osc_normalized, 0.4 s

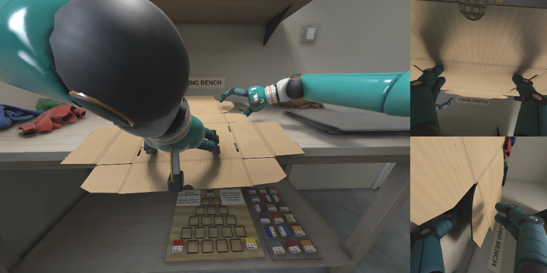R 732 -108 852, 43 83 -36, 2 39 92, 59, tips 0 -39 146, 12 37 146, -12 37 146. L 469 33 816, 76 -3 -65, -1 100 -5, 124, tips 0 71 145, 12 -70 146, -12 -70 146. Base. Camera 190 -3 964, 92 -3 -39, -4 -100 0

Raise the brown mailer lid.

[-0.057, 0.141, 0.071, 0.212, -0.246, 0.149, 0.06, 0.000, 0.000, 0.000, 0.000, 0.000, 0.000, 0.000, 0.000, 0.000, 0.012, 0.001, 0.014, -0.002, -0.004, -0.007, -0.94, 0.000, -0.006, 0.003, 0.000, 0.000, 0.000, 0.000, 0.000, 0.000, 0.000, 0.000, 0.000]
